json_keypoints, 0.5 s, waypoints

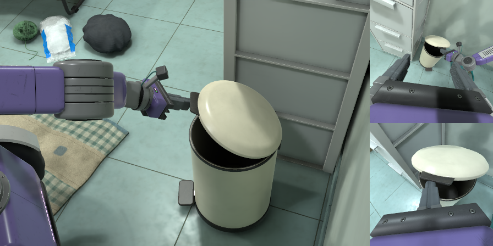R 578 -27 465, 80 1 -60, 2 -100 0, 0. L 445 246 744, 62 -55 -57, -58 -80 14, 94. Camera 311 -778 1322, 21 61 -76, 92 -40 -6
{"right": {"points": [481.3, -28.3, 536.7, 577.5, -16.6, 465.2, 577.9, -36.6, 465.2]}, "left": {"points": [370.5, 311.9, 811.9, 411.6, 200.7, 751.8, 477.8, 292.2, 736.0]}}

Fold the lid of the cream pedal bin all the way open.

{"right": {"points": [548.4, -55.7, 621.5, 646.4, -47.0, 552.1, 646.1, -67.3, 552.1]}}
